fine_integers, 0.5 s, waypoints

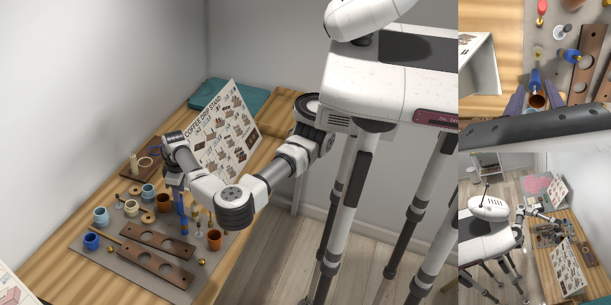R 645 76 107, 0 -1 -100, -9 100 -1, 41. Base. Camera 217 1004 1126, 20 -74 -64, -96 -28 1
64549,7608,10687,-1427,31346,-178,4074,0,0,0

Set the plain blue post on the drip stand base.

64533,7537,6744,-1355,31396,-99,4074,2,1,0
